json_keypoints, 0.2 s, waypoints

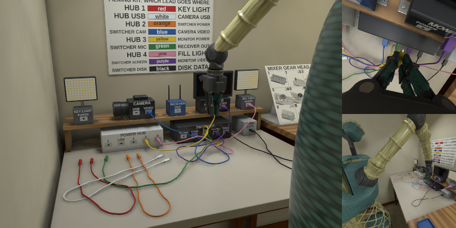R 739 -389 148, 6 -2 -100, -37 -93 0, 11. Base. Camera 21 451 431, 73 -63 -26, -65 -76 -1
{"arm": {"points": [731.5, -386.3, 267.5, 744.8, -374.9, 147.8, 733.5, -403.4, 147.7]}, "base": [0.0, 0.0, 0.000]}

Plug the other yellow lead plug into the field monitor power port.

{"arm": {"points": [740.7, -422.9, 269.9, 752.2, -416.7, 150.2, 744.3, -435.1, 150.2]}, "base": [0.2, 0.0, 0.000]}
